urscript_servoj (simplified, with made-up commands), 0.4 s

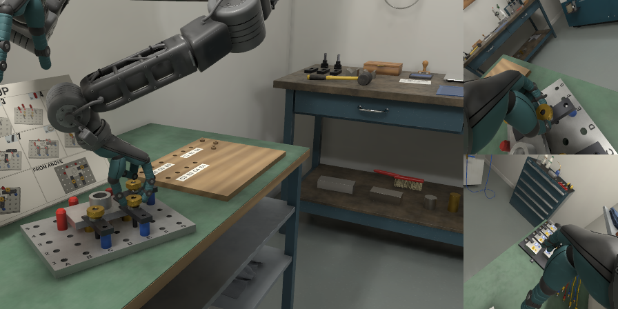R joints 47 7 -38 89 12 -93 37, 634 -48 370, 0 0 -100, 100 0 0, 96, tips 15 -12 123, 21 106 124, 4 106 125, -13 107 122. L joints 57 -5 -96 49 78 -102 -160, 416 6 84, 0 0 -100, 77 -64 0, 25, tips 16 -27 124, 24 -68 125, 7 -67 125, -10 -43 56. Torso joints 552. Base. Camera 1221 390 471, -92 -21 -32, -22 97 1
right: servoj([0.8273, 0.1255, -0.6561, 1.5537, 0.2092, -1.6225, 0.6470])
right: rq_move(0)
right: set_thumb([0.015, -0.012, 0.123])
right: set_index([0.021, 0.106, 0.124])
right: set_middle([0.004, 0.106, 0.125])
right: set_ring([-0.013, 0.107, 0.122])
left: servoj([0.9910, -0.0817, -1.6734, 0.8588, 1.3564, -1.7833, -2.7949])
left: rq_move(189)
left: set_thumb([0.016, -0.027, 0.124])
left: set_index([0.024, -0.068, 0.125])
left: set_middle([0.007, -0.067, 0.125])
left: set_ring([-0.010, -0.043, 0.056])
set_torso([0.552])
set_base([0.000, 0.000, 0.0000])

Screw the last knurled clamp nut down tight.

right: servoj([0.8244, 0.1265, -0.6564, 1.5552, 0.2088, -1.6209, 0.6478])
left: servoj([0.9554, -0.0098, -1.5466, 0.8517, 1.4743, -1.7069, -2.4610])
left: rq_move(161)
left: set_thumb([0.016, -0.022, 0.124])
left: set_index([0.024, -0.072, 0.125])
left: set_middle([0.007, -0.072, 0.125])
left: set_ring([-0.010, -0.042, 0.057])
set_torso([0.553])
